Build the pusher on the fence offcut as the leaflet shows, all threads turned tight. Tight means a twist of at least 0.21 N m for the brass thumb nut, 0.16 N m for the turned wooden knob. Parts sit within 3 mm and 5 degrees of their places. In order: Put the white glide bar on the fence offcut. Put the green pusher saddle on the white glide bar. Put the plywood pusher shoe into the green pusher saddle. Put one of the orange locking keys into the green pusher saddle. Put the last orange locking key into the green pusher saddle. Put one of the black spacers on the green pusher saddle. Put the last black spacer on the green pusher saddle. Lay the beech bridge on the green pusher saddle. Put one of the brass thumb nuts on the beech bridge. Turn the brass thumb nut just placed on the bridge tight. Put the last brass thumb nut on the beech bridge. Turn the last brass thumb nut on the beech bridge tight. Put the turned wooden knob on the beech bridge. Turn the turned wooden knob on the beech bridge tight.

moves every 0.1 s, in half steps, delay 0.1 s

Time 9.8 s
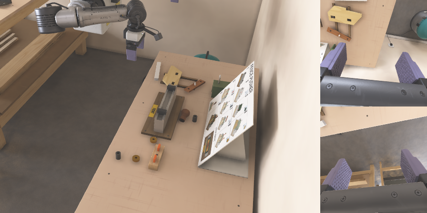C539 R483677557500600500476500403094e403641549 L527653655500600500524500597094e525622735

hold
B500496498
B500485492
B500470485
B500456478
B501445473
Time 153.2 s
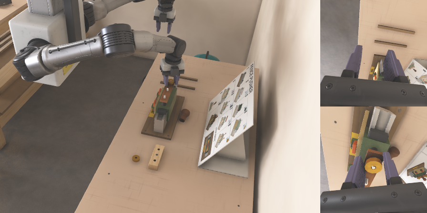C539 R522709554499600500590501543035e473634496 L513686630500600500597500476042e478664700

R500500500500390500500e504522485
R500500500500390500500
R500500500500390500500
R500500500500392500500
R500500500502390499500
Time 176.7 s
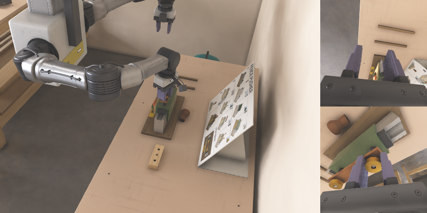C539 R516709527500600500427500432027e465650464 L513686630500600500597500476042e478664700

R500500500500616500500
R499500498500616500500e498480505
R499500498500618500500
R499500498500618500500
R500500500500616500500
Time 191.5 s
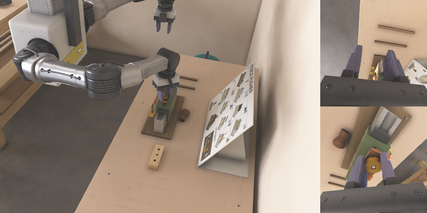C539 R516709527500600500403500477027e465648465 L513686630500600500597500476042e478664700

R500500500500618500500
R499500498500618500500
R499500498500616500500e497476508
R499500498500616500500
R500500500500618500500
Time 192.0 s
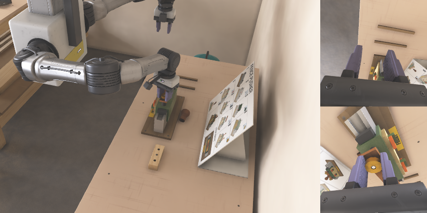C539 R516709527500600500424500565027e464644466 L513686630500600500597500476042e478664700

R500500500500618500500
R500500500500616500500
R500500500500616500500e497474512
R500500500500618500500
R500500500500618500500
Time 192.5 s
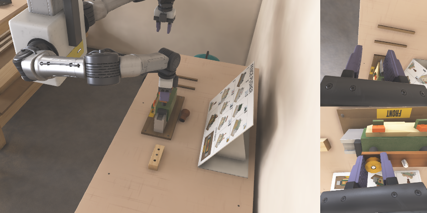C539 R516709527500600500518500598027e464639469 L513686630500600500597500476042e478664700

R500500500500616500500
R500500500500616500500e496470517
R500500500500616500500
R500500500500618500500
R500500500500618500500
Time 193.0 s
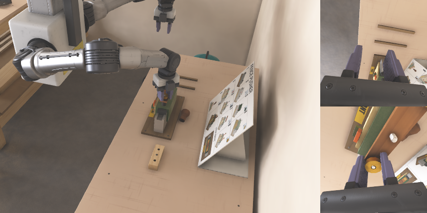C539 R516709526500600500597500524027e463630474 L513686630500600500597500476042e478664700

R500500500500600500500
R500500500500556500500
R500500500500518500500
hold
hold
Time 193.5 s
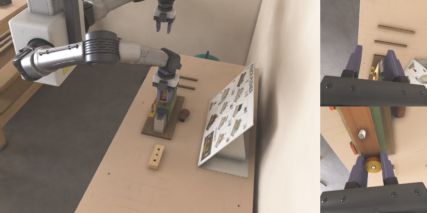C539 R516710526500600500595500468027e462627476 L513686630500600500597500476042e478664700

R500500500500500500510
R500500500500500500508
hold
hold
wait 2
R500500500500484500500
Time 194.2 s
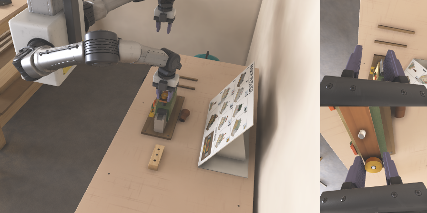C539 R516710526500600500595500468035e462627476 L513686630500600500597500476042e478664700

R500500500500444500500
R500500500500408500500
R500500500500392500500
R500500500500390500500e503522486
R501500502500390500500
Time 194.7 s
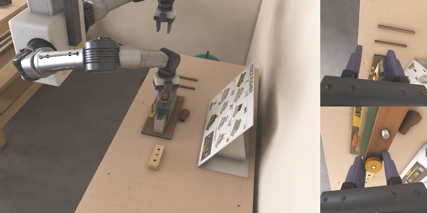C539 R516710526500600500591500541035e463633472 L513686630500600500597500476042e478664700

R501500502500390500500
R500500500500392500500
R499500498500392500500
R500500500500390500500
R500500500500390500500e502518490
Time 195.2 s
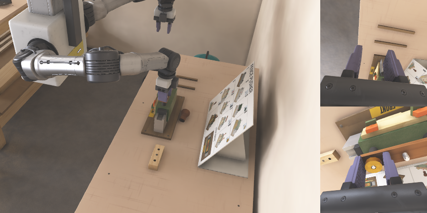C539 R516709526500600500527500596035e464638469 L513686630500600500597500476042e478664700

R500500500500390500500
R500500500500390500500
R500502500500390500500
R500500500500390500500e501518493
R500500500500390500500
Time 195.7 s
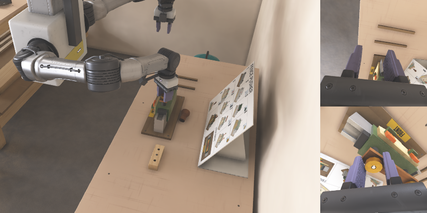C539 R516709527500600499435500576035e464644467 L513686630500600500597500476042e478664700

R500500500500390500500
R500500500500392500500e503516497
R500500500501390502500
R500500500500390500500
R500502500500390500500e500512496
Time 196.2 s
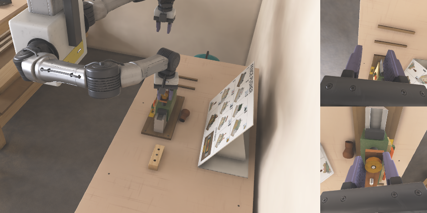C539 R516709526500600500401500488035e464648465 L513686630500600500597500476042e478664700

R500500500500390500500
R500500500500392500500
R500500500500392500500
R500500500500406500500
R500500500500446500500e500500500
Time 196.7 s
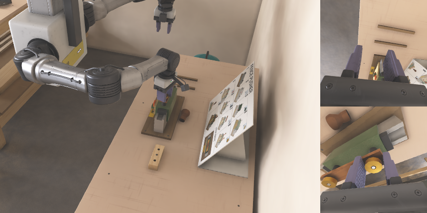C539 R516710527500600500454500411035e465652464 L513686630500600500597500476042e478664700

R500500500500482500500
R500500500
R500500500500500500465
hold
hold
hold
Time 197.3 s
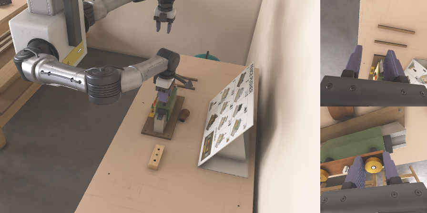C539 R516710527500600500468500405028e465652464 L513686630500600500597500476042e478664700

hold
hold
R500500500500518500500
R500500500500556500500
R500500500500592500500
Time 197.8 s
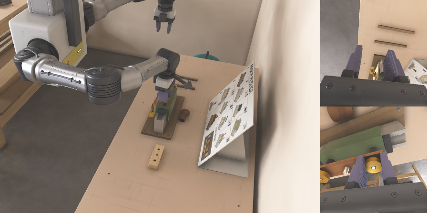C539 R516710527500600500453500412027e465652464 L513686630500600500597500476042e478664700

R500500500500606500500
R500500500500608500500e501484506
R500500500500610500500
R500500500500610500500
R500500500500610500500e498482505
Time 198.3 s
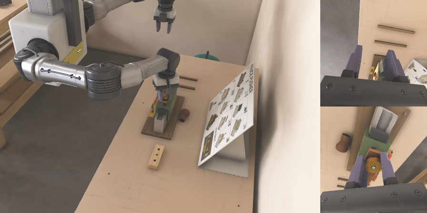C539 R516710527500600500401500489027e465649465 L513686630500600500597500476042e478664700

R500500500500610500500
R500500500500608500500
R500500500500608500500
R500500500500610500500e497478508
R500500500500610500500
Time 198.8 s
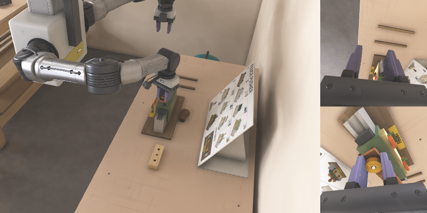C539 R516710527500600500435500576027e464644466 L513686630500600500597500476042e478664700

R500500500500610500500
R500500500500608500500
R500500500500608500500e498476510
R500500500500608500500
R500500500500610500500
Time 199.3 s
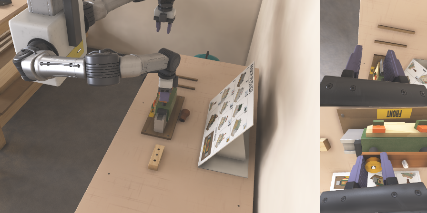C539 R516710527500600500526500596027e464639469 L513686630500600500597500476042e478664700

R500500500500610500500
R500500500500610500500
R500500500500594500500e496474515
R500500500500554500500
hold
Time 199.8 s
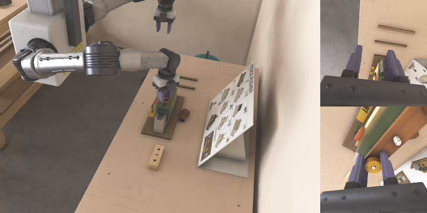C539 R516710526500600500588500548027e463633472 L513686630500600500597500476042e478664700

hold
hold
R500500500500504500513
hold
hold
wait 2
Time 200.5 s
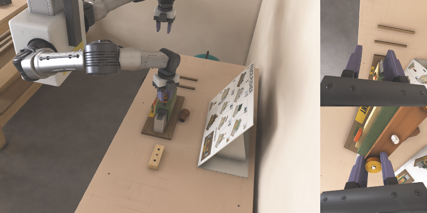C539 R516710527500600500588500547036e463633472 L513686630500600500597500476042e478664700

hold
hold
hold
R500488500 L507508482502492499512
R500476500 L515514460504482498500
R498466496 L524518435508464499500
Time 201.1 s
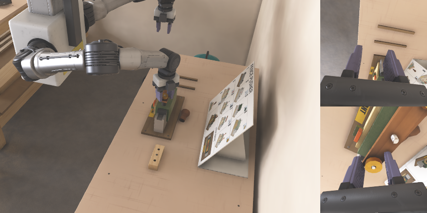C539 R516709527500600500589500546040e463633472 L513686629501600500598500478042e479664699

R493462490 L529518417510450498500e563478424
R473460464 L531514412513440499500e562462416
R452464436 L529510417514436498500e554450413
R440468417 L525506423515436500500e547454412
R436472413 L523506427514436503500e538454413
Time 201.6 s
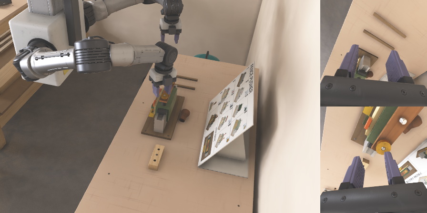C539 R509699518500600500589500546040e451627461 L521691608499599512596498527054e496655676

R436474413 L522504431513434505500e533464416
R436474414 L521504434513434505500e529476417
R436476413 L519506435511434506500e526490421
R436476413e409534426 L518506436510436509500e524496424
R437478416e411544432 L517508438511436510500
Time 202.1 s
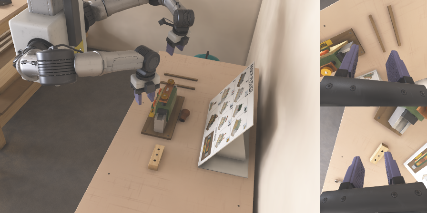C539 R492692495500600500589500546040e429629442 L527692590484597519565496576054e504650655

R441478421 L518508437509436511500
R448480431 L518510436507436512500
R457484442 L516512436506434513500
R469488459 L517514438503434512500
R479490472 L518516437503436512500e507516451
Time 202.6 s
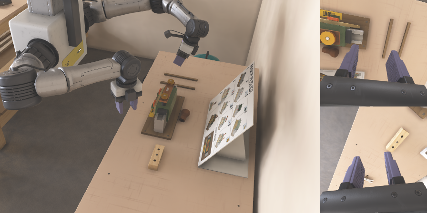C539 R479687477500600500589500546040e410637431 L531694573464593510513494599054e507653638

R490496487e487512490 L520520437502436514500e503518453
L519524435499436513500e506524458
L519530435497436514500
L518534436495434513500
L519544439494434511500
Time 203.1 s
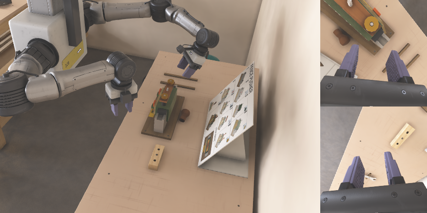C539 R477686474500600500589500546040e408639430 L536700557453587486457492590054e509660628

L520554441492436512500
L520566445491436510500
L517576453491438508500
L512580467490448507500
R500500500 L510578478492458506500
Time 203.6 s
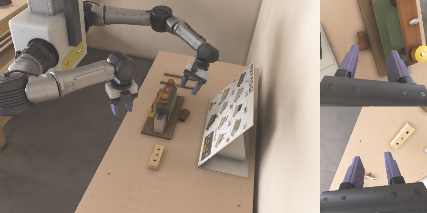C539 R477686474500600500589500546040e408639430 L541714543460581458419490557054e509670627

L506564489493470503500
L504548494496480500500
L502526499497490499500
Le501498502
hold
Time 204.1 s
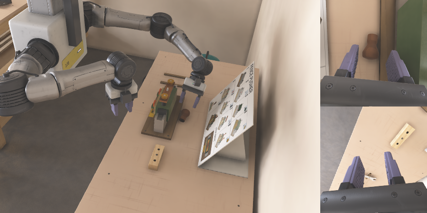C539 R477686474500600500589500546040e408639430 L542729540470578444407490536054e509679631

L500498500500500500500
L500502500
L499508498
L497518497500498500500
L495530493
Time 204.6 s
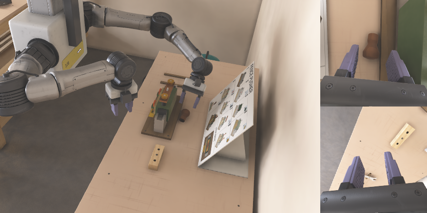C539 R477686474500600500589500546040e408639430 L542730540470577444407490536054e509679631

L494538492
L493538488
L495530489
L497522493
L498514496
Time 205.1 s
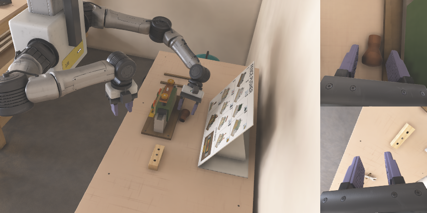C539 R477686474500600500589500546040e408639430 L541739537471577444407490535054e509684628

L499508498
hold
L499504498500500500460
L499504498500500500460
L500504500500500500460
hold
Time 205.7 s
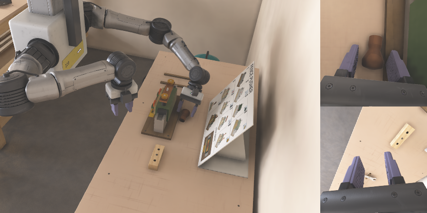C539 R477686474500600500589500546040e408639430 L540740537470577444407489535049e508685628

L502502499499500498460
L501502497499500498460
hold
hold
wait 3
L499490498
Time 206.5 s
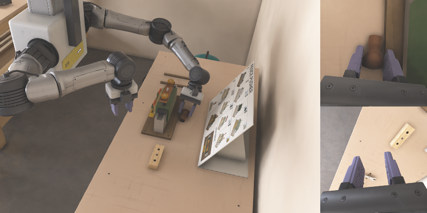C539 R477686474500600500589500546040e408639430 L541740537470578444407489535038e508685628

L500476500
L501450502505506498500e507458495
L499428503513516494500
L495414504523532488500
L492412508531546480500
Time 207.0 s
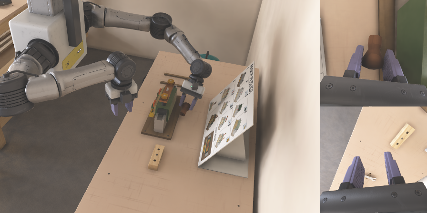C539 R477686474500600500589500546040e408639430 L540726538468583455411490545038e509674625

L491420508535552476500
L491430510535552471500
L489438509532552469500e487426455
L489442509528552468500e486430467
L488446507524552465500e484432479
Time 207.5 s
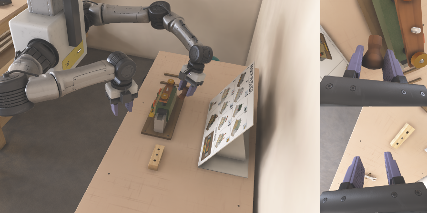C539 R477686474500600500589500546040e408639430 L538709540478597491435492575038e507659615

L485452506521552463500
L483454505517552460500
L480456504513552459500
L477460503508552459500
L472466501506550458500e483442525
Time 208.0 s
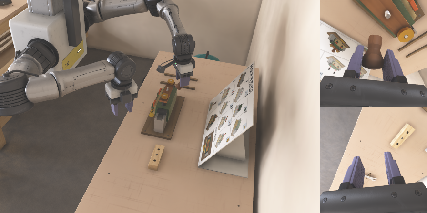C539 R477686474500600500589500546040e408639430 L533696541518598509478495597038e503639615

L467472499501550458500e482444528
L462478497497552458500
L457488497494550461500
L455498496490548463500
L461510495489540470500
